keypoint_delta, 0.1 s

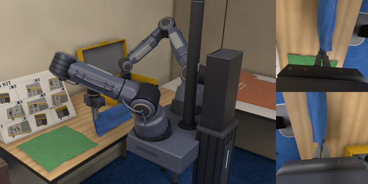R -69 688 1511, -1 100 0, -79 0 62, 4. L -218 688 1321, 0 100 0, 79 0 -62, 4. Base. Camera 778, 0 38 92, 100 0 0

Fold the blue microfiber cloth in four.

R507473495504499496497499502 L508473495497499502504499496 B500500500
